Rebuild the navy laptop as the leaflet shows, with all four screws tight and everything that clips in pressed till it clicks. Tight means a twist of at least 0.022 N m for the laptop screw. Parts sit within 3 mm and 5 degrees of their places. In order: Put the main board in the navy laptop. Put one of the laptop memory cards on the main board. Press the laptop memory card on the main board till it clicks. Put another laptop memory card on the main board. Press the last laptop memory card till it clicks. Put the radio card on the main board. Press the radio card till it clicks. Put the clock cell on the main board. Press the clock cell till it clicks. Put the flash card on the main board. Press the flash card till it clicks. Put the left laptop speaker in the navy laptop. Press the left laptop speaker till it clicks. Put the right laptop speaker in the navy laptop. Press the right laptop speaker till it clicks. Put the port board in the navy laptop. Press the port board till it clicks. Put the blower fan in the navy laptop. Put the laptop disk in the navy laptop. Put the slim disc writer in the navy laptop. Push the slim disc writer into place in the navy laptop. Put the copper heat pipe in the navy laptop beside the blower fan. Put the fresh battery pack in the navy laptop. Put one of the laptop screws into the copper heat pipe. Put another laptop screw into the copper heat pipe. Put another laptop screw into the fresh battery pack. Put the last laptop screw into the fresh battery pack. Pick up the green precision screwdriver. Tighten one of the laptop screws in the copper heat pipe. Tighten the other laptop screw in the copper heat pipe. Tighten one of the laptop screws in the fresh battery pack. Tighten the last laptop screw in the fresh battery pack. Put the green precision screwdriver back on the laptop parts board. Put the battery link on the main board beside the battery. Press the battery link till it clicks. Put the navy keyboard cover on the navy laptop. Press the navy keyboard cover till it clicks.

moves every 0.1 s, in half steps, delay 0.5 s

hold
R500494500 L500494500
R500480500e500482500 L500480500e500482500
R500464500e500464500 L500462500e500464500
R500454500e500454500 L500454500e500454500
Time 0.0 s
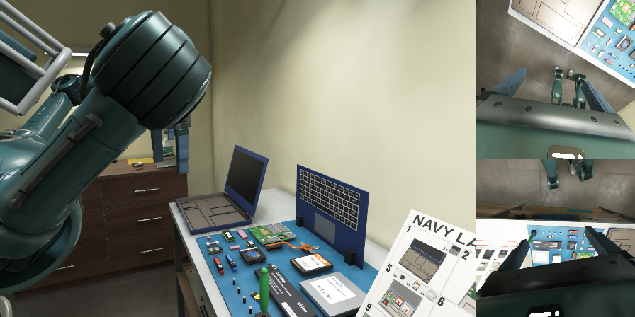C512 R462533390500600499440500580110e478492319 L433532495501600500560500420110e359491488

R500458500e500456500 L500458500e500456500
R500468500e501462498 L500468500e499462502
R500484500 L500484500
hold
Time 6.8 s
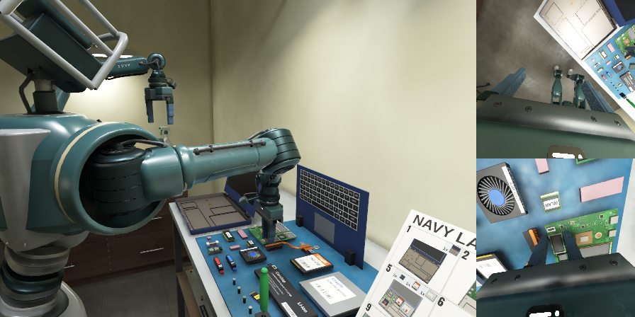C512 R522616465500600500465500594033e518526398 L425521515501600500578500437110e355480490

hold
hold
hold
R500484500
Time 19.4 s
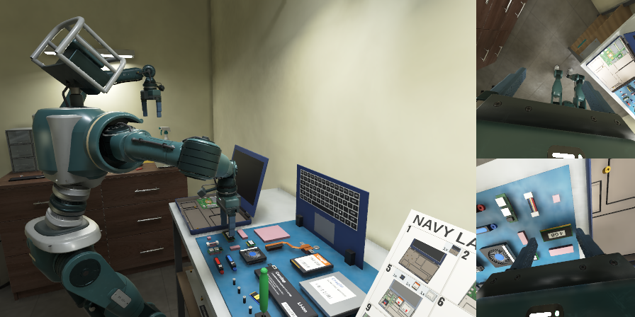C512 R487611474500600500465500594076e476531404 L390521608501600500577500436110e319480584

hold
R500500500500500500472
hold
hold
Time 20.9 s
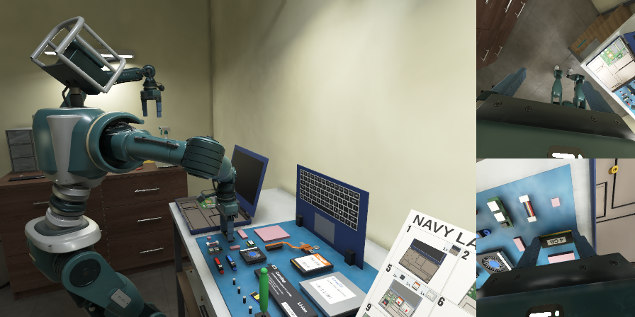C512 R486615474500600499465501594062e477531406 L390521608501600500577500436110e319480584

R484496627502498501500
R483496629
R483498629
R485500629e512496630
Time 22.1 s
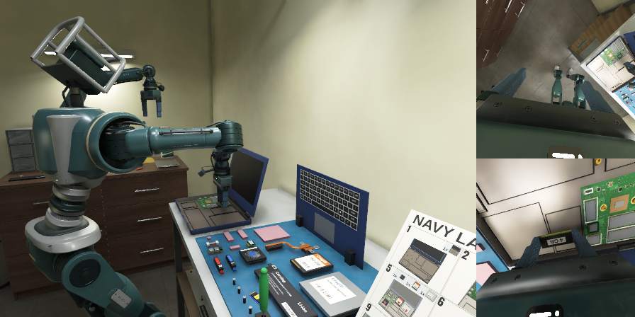C512 R479610538500600499464501593062e489527470 L390521608501600501577500436110e319480584

R498514544
R502522519
R503520504
hold
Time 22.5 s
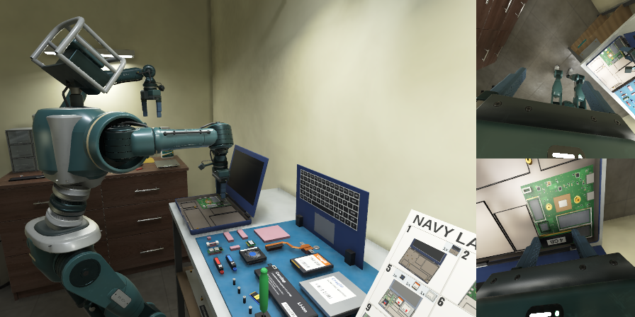C512 R476610564500600499464500593062e479531492 L390521608501600500577500436110e319480584

hold
hold
hold
hold
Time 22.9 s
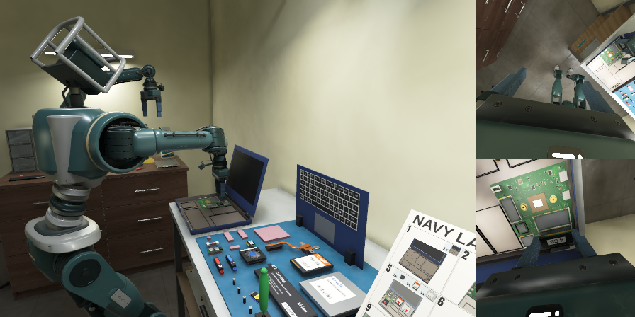C512 R476613570500600500463500593062e475535498 L390521608501600500577500436110e319480584

hold
R498508499
R498516499497498501500
R498520499
R500516500
hold
R500502500
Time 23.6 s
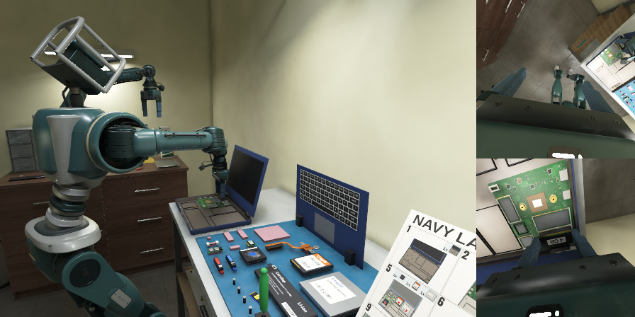C512 R476614570500600500463500593062e475535498 L390521608501600500577500436110e319480584

hold
hold
hold
hold
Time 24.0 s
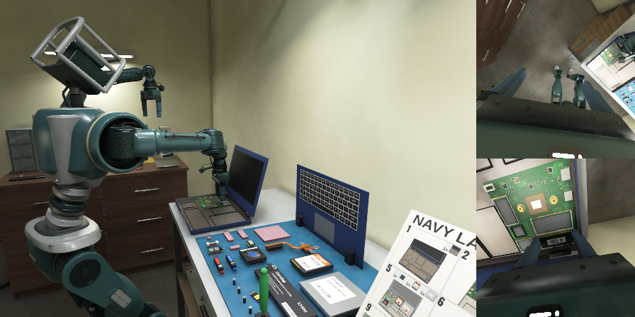C512 R475617569500600499463501593062e474537499 L389521608501600500577500436110e319480584

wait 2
R500500500500500500510
R500500500500500500504
R500498500
R499494502
R499490502
R500490500
R500492500
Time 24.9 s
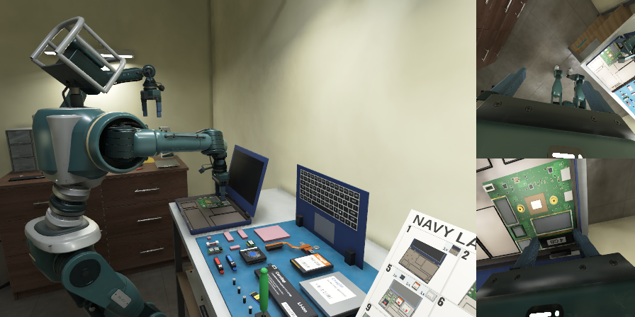C512 R475617569500600499463501593066e474537499 L390521608501600500577500436110e319480584

R500494500
R500496500
hold
hold
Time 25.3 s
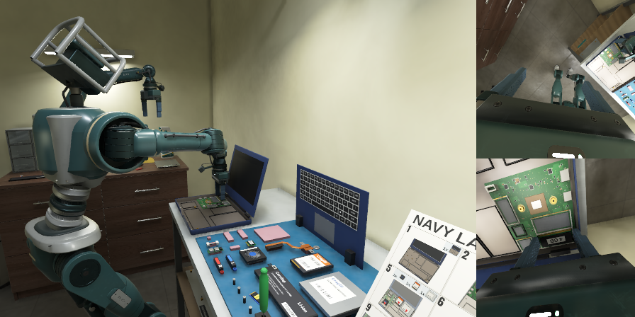C512 R475615570500600499462501593066e474536499 L389521608501600500577500436110e319480584

R500500500500500500470
hold
hold
hold
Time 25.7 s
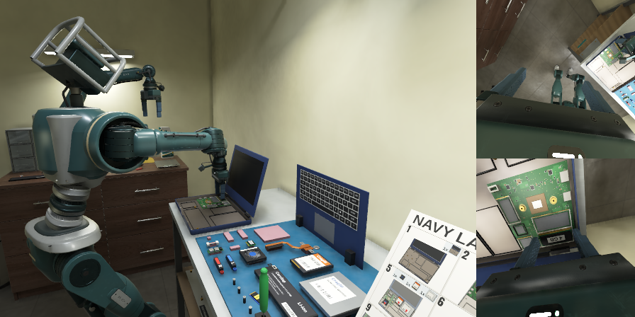C512 R475614570500600499463501593066e474536499 L390521608501600500577500436110e319480584

hold
hold
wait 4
R503504499
R503510499
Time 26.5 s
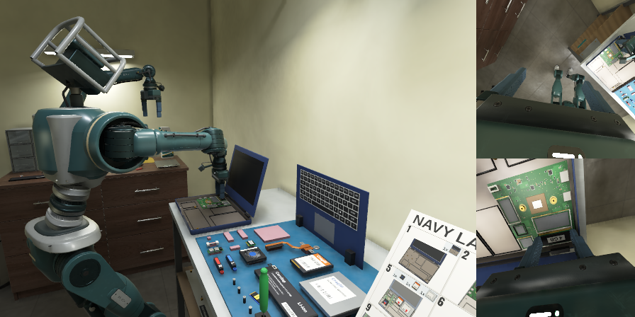C512 R475614570500600499463501593046e474536499 L390521608501600500577500436110e319480584

R502516501
R500518500
R500518500
R498524499
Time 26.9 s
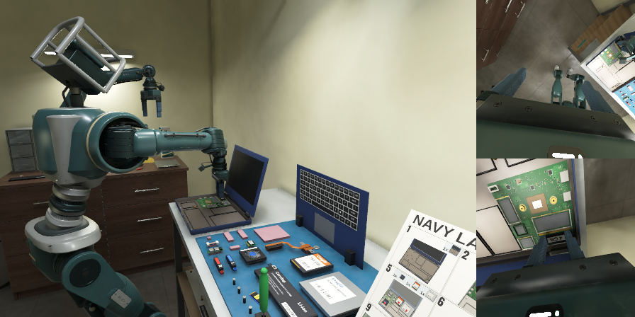C512 R475614570500600499463501593036e474536499 L390521608501600500577500436110e319480584

R498528499
R498534499
R498536499
hold
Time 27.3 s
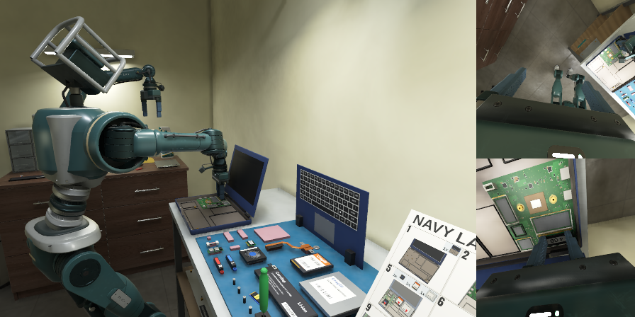C512 R476616570500600499463501593036e474537499 L389520608501600501577500436110e319480584

hold
hold
hold
hold
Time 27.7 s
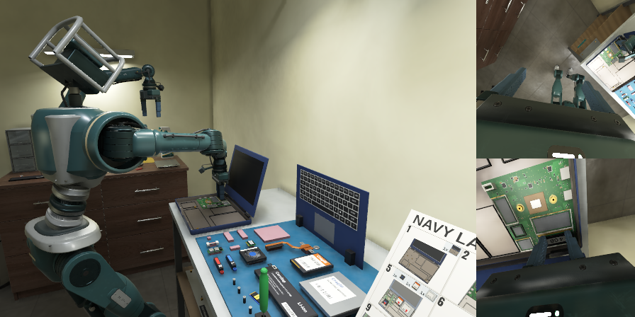C512 R476616570501600499463501593036e474537499 L389520607501600501577500436110e319480584

R500520500
R500502500499500502540
R500480496499502502500
R503458490500508500500
R509444469500522500500
R518444444501538503500
R527442426500552504500e547452423
R529438418500558504500e543450417
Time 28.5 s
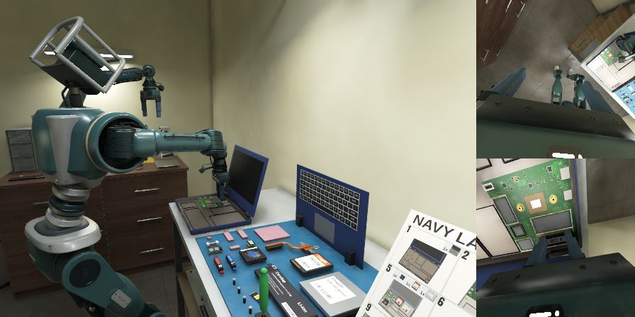C512 R476616570500600499463501593042e474536499 L390521608501600500577500436110e319481584

R529438418500560504500
R526444423500554504500
R521458441500540504500
R513474462499526502500
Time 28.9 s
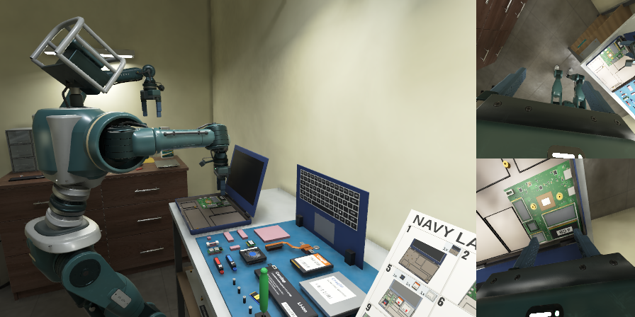C512 R478605561499600499482500598076e482528487 L389520608501600500577500436110e319480584

R505488482499514502500
hold
hold
hold
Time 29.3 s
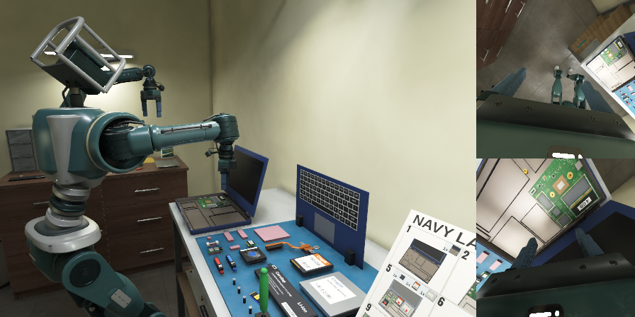C512 R484593545496600501522500598076e488521470 L390520608501600500577500436110e319480584

B499499500
B498496500
B495492500
B493487500
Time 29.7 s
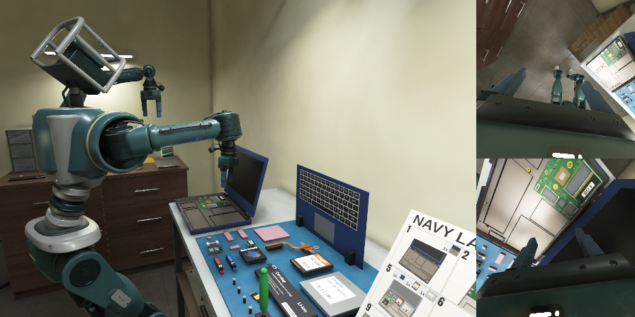C512 R485590541495600501531501595076e489520467 L390521608501600500577500436110e319480584

B490483500
B488479501
B485475501
B483471501
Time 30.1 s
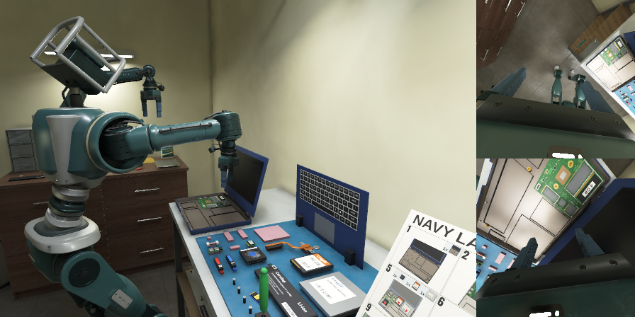C512 R485591540495600501530501595076e490520466 L390521607501600500577500436110e320480582

B482468500
B481466501
B479464501
B478463501
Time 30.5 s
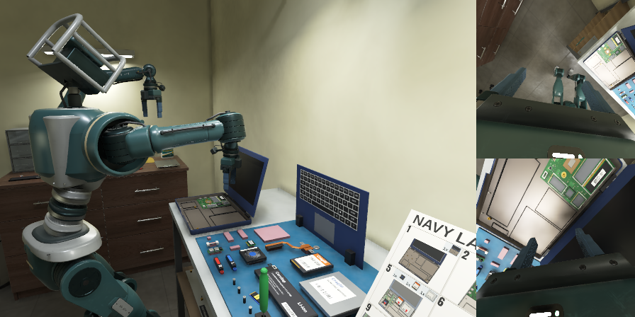C512 R489591531495600501530501595076e493520457 L393521598501600500577500436110e323480573

B477462501
B477461501
B477460501
B478460500
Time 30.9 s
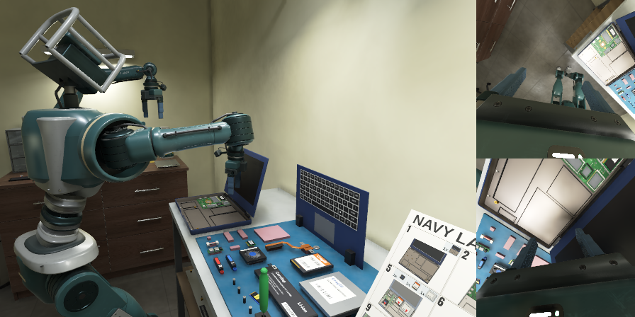C512 R494591516495600501530501595076e499520442 L399521582501600500577500436110e328480558

B478462501
B479463501
B479465501
B481467500
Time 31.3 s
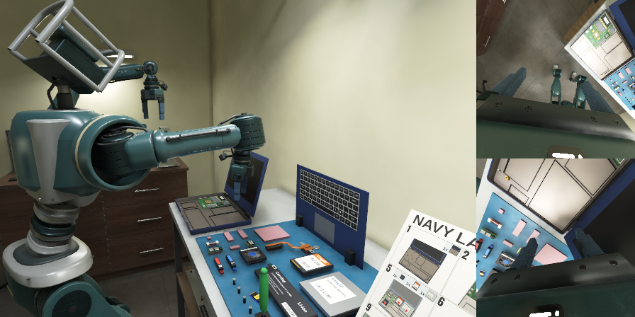C512 R501591499495600501530501595076e505520425 L405521564501600500577500436110e335480540

B483470500
B485474501
B486477501
B488481501
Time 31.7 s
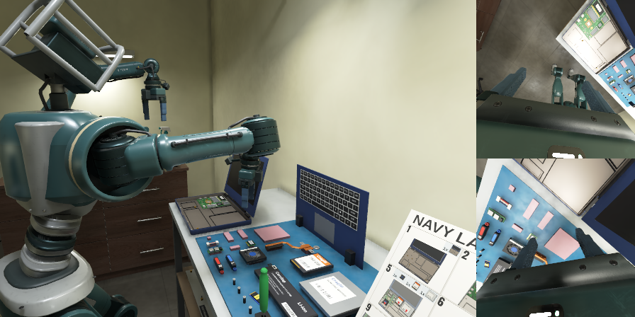C512 R507591482495600501529501596076e512520408 L411521548501600500577500437110e341480523

B491485500
B494489500
B497493500
hold
